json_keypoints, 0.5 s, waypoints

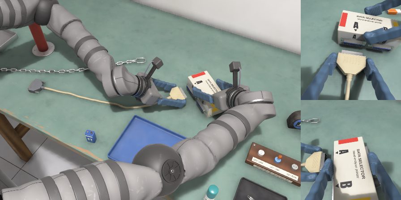R 729 -5 58, 10 79 -60, 99 -12 1, 74. L 633 42 27, 77 -9 -63, -11 -99 0, 58. Camera 261 -442 797, 30 53 -80, 87 -49 0
{"right": {"points": [717.0, -100.0, 130.0, 682.3, 0.7, 57.5, 775.6, -10.5, 58.2]}, "left": {"points": [539.9, 53.0, 102.8, 628.2, 3.4, 27.5, 637.1, 81.3, 27.4]}}

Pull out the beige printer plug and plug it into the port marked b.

{"right": {"points": [715.9, -100.3, 127.2, 690.2, -0.8, 54.7, 764.7, -9.7, 55.0]}, "left": {"points": [547.9, -10.5, 102.3, 637.3, -51.0, 27.0, 644.1, 8.6, 26.9]}}
